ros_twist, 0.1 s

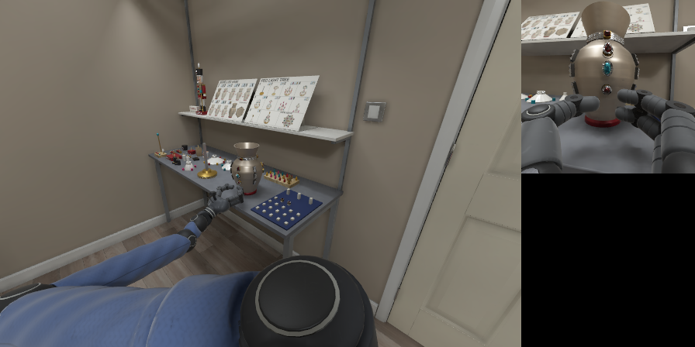R 483 -931 824, -28 -92 27, -96 28 -3, 24, tips 0 -24 159, 15 23 160, -15 22 160. Base. Head -72 22. Camera 84 -93 1284, 28 -88 -38, -95 -31 0

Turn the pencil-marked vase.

twist: {linear: {x: 0.032, y: 0.016, z: 0.011}, angular: {x: 0.39, y: -0.32, z: 0.00}}
gripper: {position: 0.035}
thumb: {thumb_x: 0.000, thumb_y: -0.072, thumb_z: 0.003}
index: {index_x: 0.000, index_y: 0.071, index_z: -0.009}
middle: {middle_x: 0.000, middle_y: 0.079, middle_z: 0.001}
cmd_vel: {linear: {x: 0.000, y: 0.000}, angular: {z: 0.00}}
head: {pan: 0.00, tilt: 0.00}
